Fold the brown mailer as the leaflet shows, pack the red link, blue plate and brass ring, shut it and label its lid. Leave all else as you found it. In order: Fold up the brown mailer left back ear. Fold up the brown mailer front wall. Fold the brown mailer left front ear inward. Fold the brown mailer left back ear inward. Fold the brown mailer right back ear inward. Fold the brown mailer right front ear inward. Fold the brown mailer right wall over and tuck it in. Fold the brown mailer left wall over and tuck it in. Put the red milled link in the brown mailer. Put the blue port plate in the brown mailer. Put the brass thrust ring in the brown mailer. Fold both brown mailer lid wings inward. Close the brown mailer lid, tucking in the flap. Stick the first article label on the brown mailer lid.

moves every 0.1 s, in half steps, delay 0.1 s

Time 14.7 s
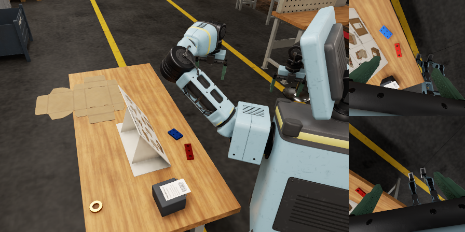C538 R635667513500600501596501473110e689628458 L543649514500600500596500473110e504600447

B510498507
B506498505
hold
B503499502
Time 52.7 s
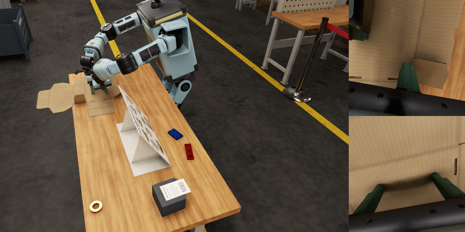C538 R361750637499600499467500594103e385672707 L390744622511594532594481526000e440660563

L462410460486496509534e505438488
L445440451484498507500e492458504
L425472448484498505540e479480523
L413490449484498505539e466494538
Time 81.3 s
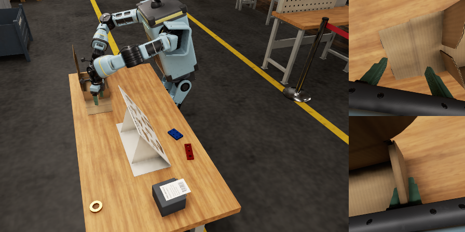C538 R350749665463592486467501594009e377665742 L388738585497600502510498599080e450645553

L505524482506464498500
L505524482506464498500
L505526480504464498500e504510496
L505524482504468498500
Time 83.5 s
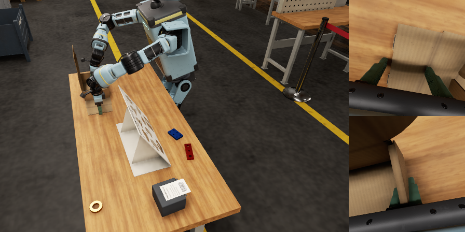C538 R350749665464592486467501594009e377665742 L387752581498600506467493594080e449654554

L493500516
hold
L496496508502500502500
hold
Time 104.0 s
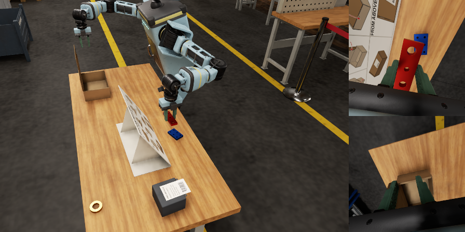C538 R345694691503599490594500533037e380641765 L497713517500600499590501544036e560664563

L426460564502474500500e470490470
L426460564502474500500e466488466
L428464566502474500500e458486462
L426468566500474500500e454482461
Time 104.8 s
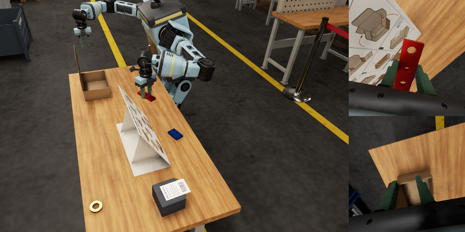C538 R345694691503599490594500533037e380641765 L466699544500600500568500574036e542657548

L422486569500474500500
L422496571502474500500
L422502569500474502500
L422508567500472502500
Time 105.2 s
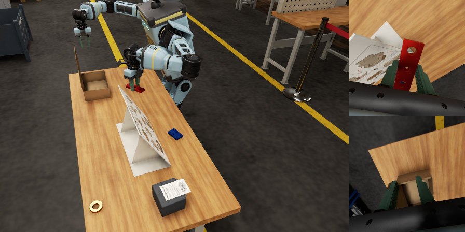C538 R345694691503599490594500533037e380641765 L447697561501600500550500587036e523647539

L422514567502472500500
L422522565502474500500e386462499
L420528565500474502500e382466509
L422528563500474502500e387478517
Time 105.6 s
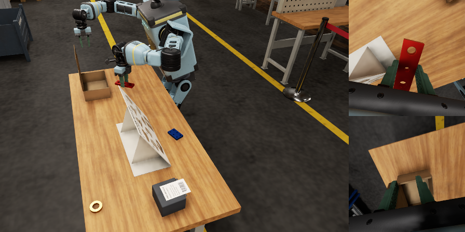C538 R345693691503599490594500533037e380641765 L430701576501600500532500595036e498639536

L424530563500474502500e391488522
L422532563500474502500e392494530
L423532561500474500500e396500538
L421530561500474502500e402504544
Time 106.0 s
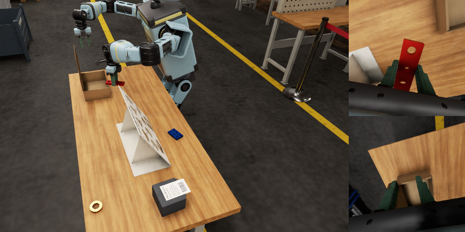C538 R345694691503599490594500533037e380641765 L413708590501600500512500599036e473635541

L421532561500474502500e407510550
L422532563500474502500e409518555
L422530563500474502500e417516559
L422532563500474502500
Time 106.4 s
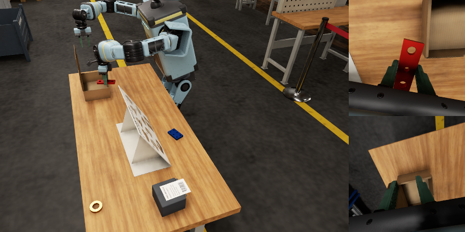C538 R345694691503599490594500533037e380641765 L396715604501600500492500600036e452637552

L421532561500474502500
L423536561500474502500
L429546556500474500500
L448568541500482500500e456542563
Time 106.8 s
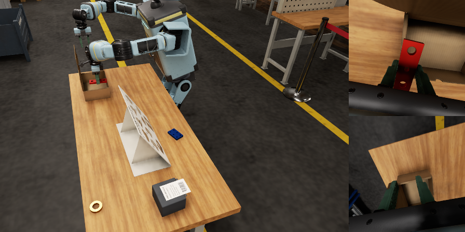C538 R345694691503599490594500533037e380641765 L379723618501600500473500596036e435643567

L467586522500492502500e473550546
L484598505e486558531
L494600498e493560522
L500578494e497546514
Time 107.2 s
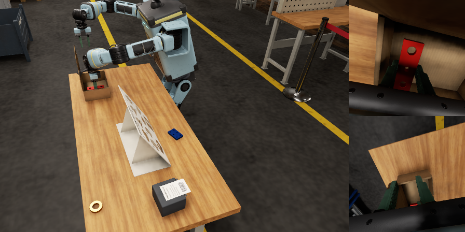C538 R345694691503599490594500533037e380641765 L373743623501600500467500594036e428654578

L500546496500500500511
L500520496
L502508498
hold
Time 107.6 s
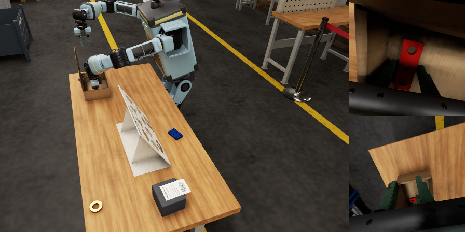C538 R345693691503599490594500533037e380641765 L373752623500600500467500594047e427662581

L500494498
L500464500
L500432500
L500418500
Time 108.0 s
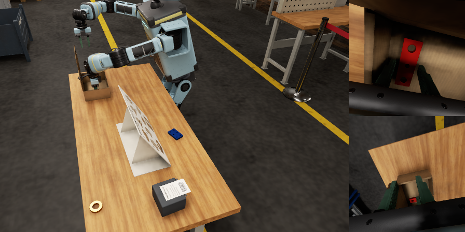C538 R345694691503599490594500533037e380641765 L373746623500600500467500594047e428660580

L502420500500500500500e503448486
L500420500
L500422502
L502452502
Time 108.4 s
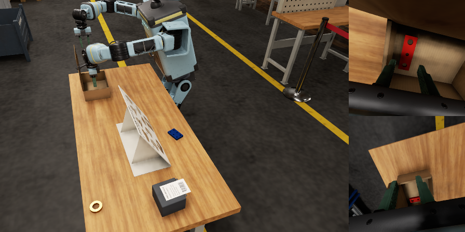C538 R345694691503599490594500533037e380641765 L373728623500600500467500594047e429649576

hold
hold
hold
L530480472500508500503
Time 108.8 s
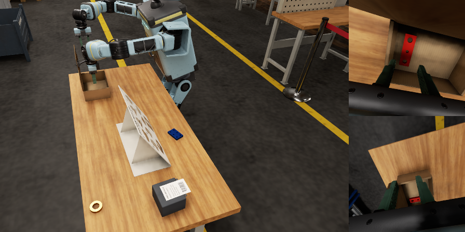C538 R345694691503599490594500533037e380641765 L373724623500600500467500594047e429646575

L561460446500516500504e550464431
L574450436500518500500e564458422
L576452437500518500500e570464428
L574454438500520500500e576470431
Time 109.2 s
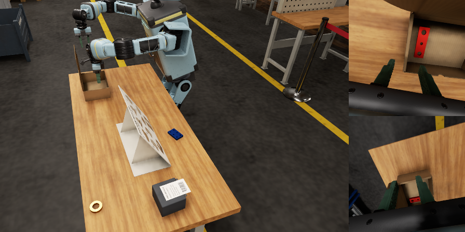C538 R345694691503599490594500533037e380641765 L385716612500600500477500597051e438640564

L574452436500520498504e580472437
L576456437500518496500
L574452436500518498500
L574454438500520500500
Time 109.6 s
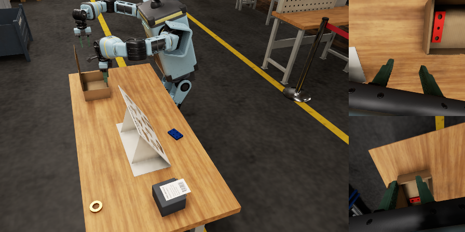C538 R345694691503599490594500533037e380641765 L401706599500600500492500600055e456634550

L574452438500520500504
L574452438500518498500
L574454438500518498500e601498472
L576460437498520498500e603502478
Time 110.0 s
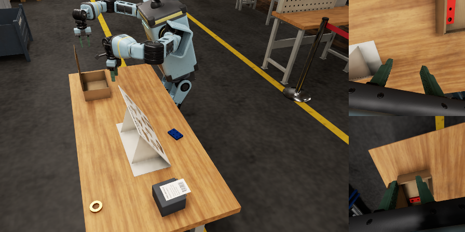C538 R345694691503599490594500533037e380641765 L418695585500600500506500600059e478633540

L578466435498520498504
L580476433500520500500
L580486433500522500500
L582504433500522498500
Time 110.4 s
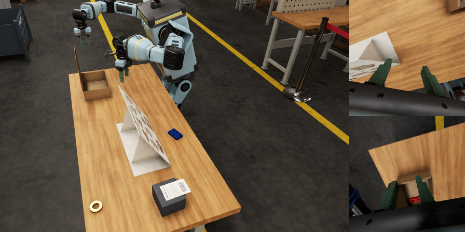C538 R345694691503599490594500533037e380641765 L435689571499600500522500598063e502637536

L580518433500520498504
L578532435500520498500
L577542441498520498500
L575552444498520500500e588548539
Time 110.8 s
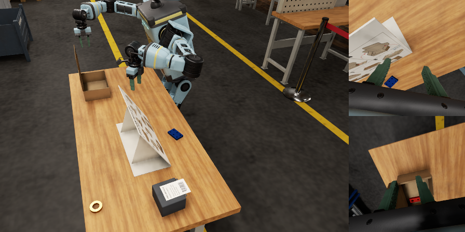C538 R345694691503599490594500533037e380641765 L453693556500600500537500593067e525648540

L571556446500520500504e583546543
L569558446500520500500e573540546
L569558446498518500500e567530544
L571562446500518500500e561526547
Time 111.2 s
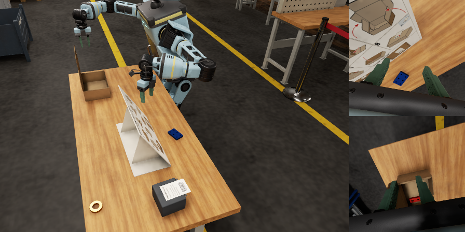C538 R345693691503599490594500533037e380641765 L469706544500600500550500586071e544658549

L571560450500520500504e555520547
L575558454498520500500e549516547
L578558459498518500500e547510547
L580556465500518500500e543512548
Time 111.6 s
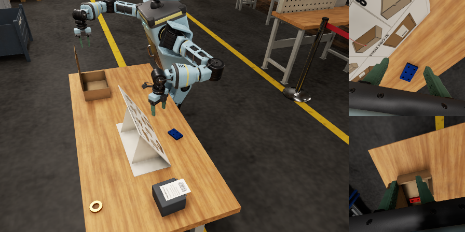C538 R345694691503599490594500533037e380641765 L485719534500600500562500578075e557663560

L585558473500520500503e541510550
L587558477498520500500e539504550
L581552481498518498500e533504544
L549530487e517504525
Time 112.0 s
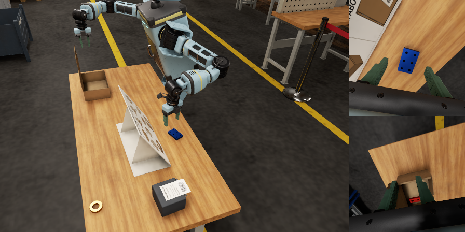C538 R345694691503599490594500533037e380641765 L504732528500600500573500568078e566664571

L516510497e506498508
hold
L498500500500500500500
hold
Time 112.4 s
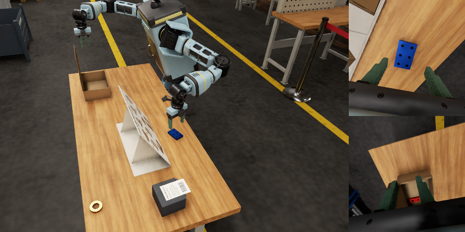C538 R345694691503599490594500533037e380641765 L508734527500600500575500566078e568665574

L500506498
L496544496500502500500
L494582492e483518483
L496582494e481526485
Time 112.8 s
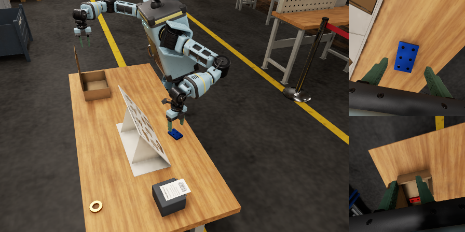C538 R345694691503599490594500533037e380641765 L508741526500600500575500566078e567665573

L498562498e487518491
L500532500e494510496
L500510500
L498502500500500500460
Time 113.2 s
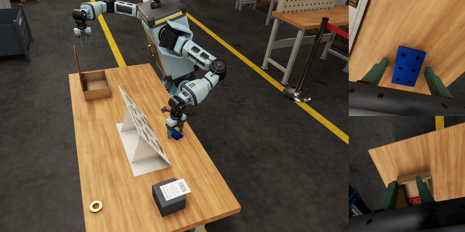C538 R345694691503599490594500533037e380641765 L508752526500600500575500566078e564669570

L498502500500500500460
L500502500500500502460
L500502500500500502460
L500502500500500500490
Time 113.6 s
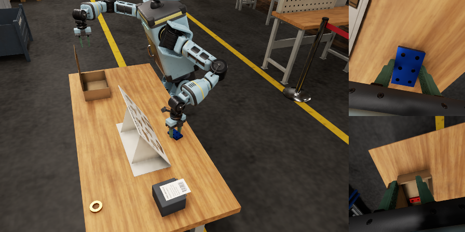C538 R345694691503599490594500533037e380641765 L508752526500600500575500566050e564669570

L500502500500500500490
L500494500500500500490
L500458500
L500416500e519478515
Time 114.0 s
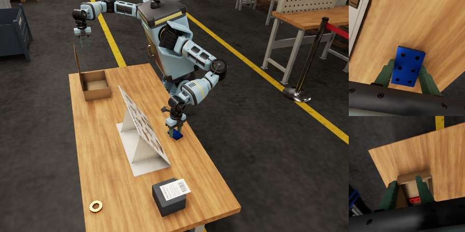C538 R345694691503599490594500533037e380641765 L508751526500600500576500566050e564669570

L502398502e519480517
L502404502e515478511
L500442500e506486504
hold
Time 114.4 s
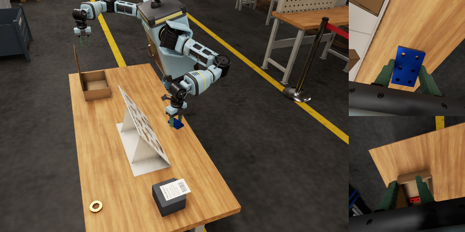C538 R345694691503599490594500533037e380641765 L508730526500600499576500566050e568664573

L500498498
hold
hold
hold
L465474514500492500500
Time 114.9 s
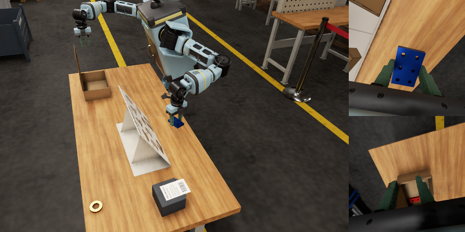C538 R345694691503599490594500533037e380641765 L508730526500600500575500566050e568664573

L429448526500486500500
L416438533500484500500e467498458
L418440535500482500500e459502454
L420442537500482500500
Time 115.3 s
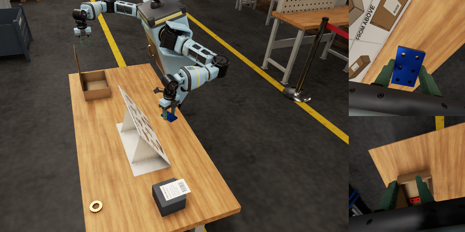C538 R345694691503599490594500533037e380641765 L496721530500600500570500572050e564663567

L422442539502482500500
L424444544502482500500
L425444548500482500500e441484449
L425444550500482500500e435482450
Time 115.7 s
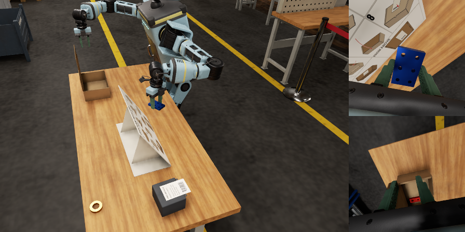C538 R345694691503599490594500533037e380641765 L478708539500600500559500581050e553660556

L425446550500482502500e429474450
L425448552500482502500
L425450556502482500500
L423456559502482500500
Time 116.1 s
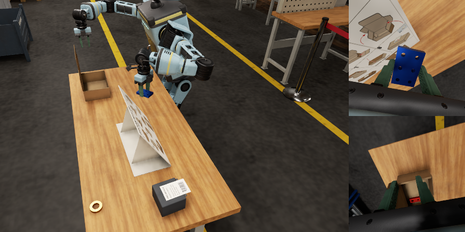C538 R345694691503599490594500533037e380641765 L461696550500600499547501588050e538654545

L421466561500480500500
L422478565500480500500
L422490567500480500500
L422502569500480502500e397454492
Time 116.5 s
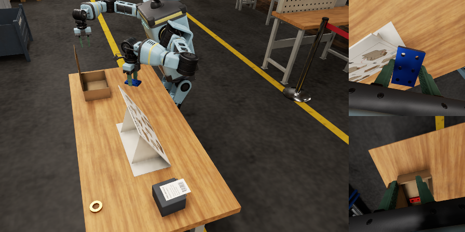C538 R345694691503599490594500533037e380641765 L446689562500600499536500593050e516644537

L424510569500480502500
L426520568500480502500
L428532570502482500500
L430536570502482500500
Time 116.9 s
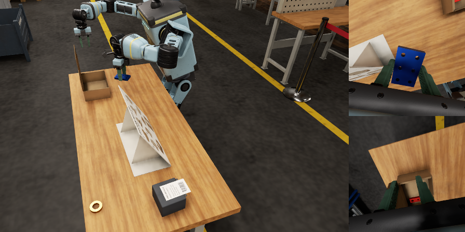C538 R345694691503599490594500533037e380641765 L427691579500600499519501598050e492635537

L430538570500482502500
L432538568500482502500e402492536
L432538568500482502500
L430538568500482502500
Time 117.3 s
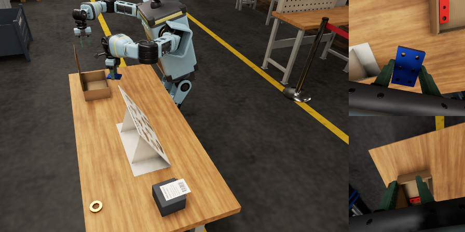C538 R345694691503599490594500533037e380641765 L412700595501600500506500600050e468633543

L430536568500482502500
L430538568500482502500
L432538568500482502500e422516563
L432538568500482500500e426518568
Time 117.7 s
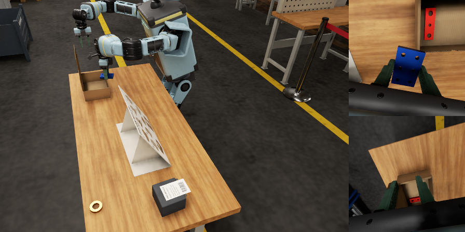C538 R345694691503599490594500533037e380641765 L396708610500600500492500600050e448636555

L430538568500482500500e432524572
L430538568500484502500e438528576
L430538568500484502500e443530579
L432542564500482502500e451536581
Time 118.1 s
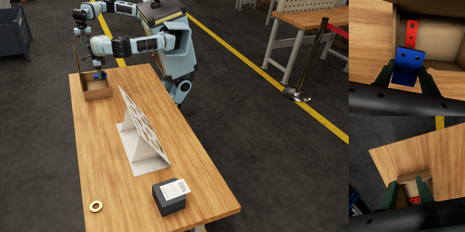C538 R345693691503599490594500533037e380641765 L381717626501600500479500598050e432641571

L437552558500482502500e457542583
L452570543500488502500e472548568
L469590526500494502500e483560553
L484598507e492562535
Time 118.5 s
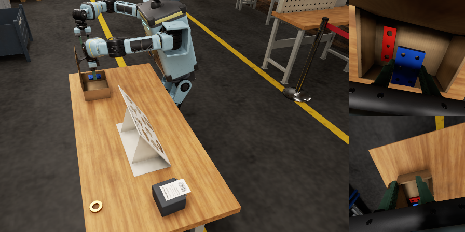C538 R345694691503599490594500533037e380641765 L369729639501600500467500594050e423651589

L494600496e500560526
L500580494
L500546494498500500511
L500522496
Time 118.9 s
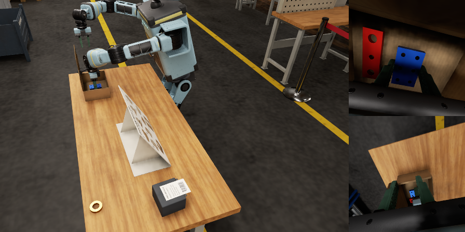C538 R345694691503599490594500533037e380641765 L367749641500600500466500594050e422663596

L500506500500500500500
hold
L500494498
L500466498
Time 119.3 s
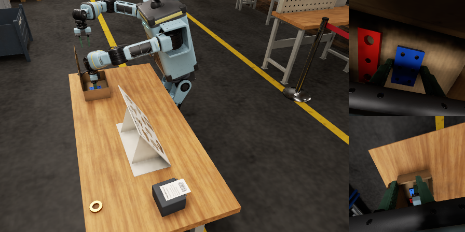C538 R345694691503599490594500533037e380641765 L367752641500600500466500594061e422665597

L500432500
L500416500e497446478
L502418500e499446480
L502420500e501452484
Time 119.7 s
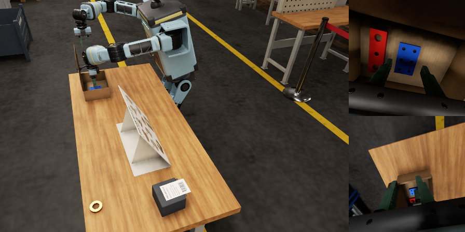C538 R345694691503599490594500533037e380641765 L366739640500600500466500594061e422657593

L500424500e503456488
L500454500
L500486500
hold
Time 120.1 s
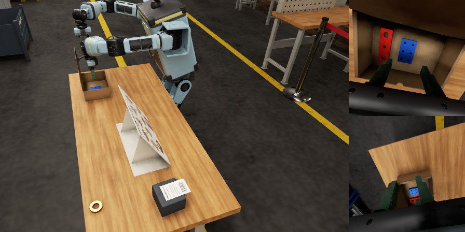C538 R345693691503599490594500533037e380641765 L367724641500600500466500594061e422649590

hold
hold
hold
R518476505 L516494461500500500503
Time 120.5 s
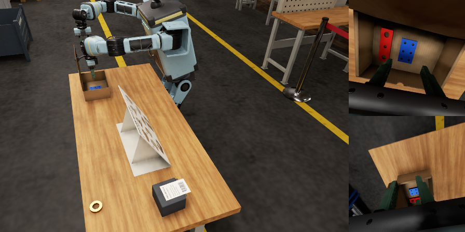C538 R345694691503599490594500533037e380641765 L367724640500600500466500594061e422649590

R537452510 L529486422500500500506
R547440507 L537482406e541478415
R545446507 L539484408500500500503e545478419
R524468507 L537484410e550482425
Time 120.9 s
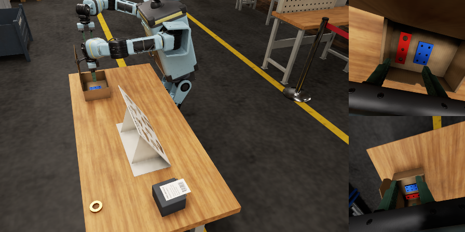C538 R353684693503599490594501533037e381638769 L373722624500600500466500594070e428646578

R506490504 L533484410500500500503e554486431
L533484408e556486435
L535486408500500498503e557490441
L527484406e553492449
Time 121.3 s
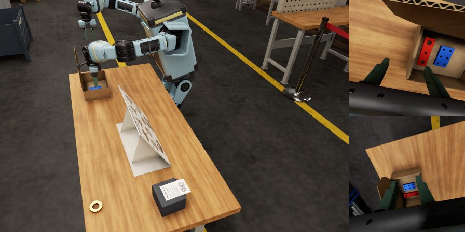C538 R355681694503599490594500533037e382636770 L381718604500600500466500594076e440642562

L511480409500500500503e546490461
L483480413
R500500500 L453476419500500500503
L438480428
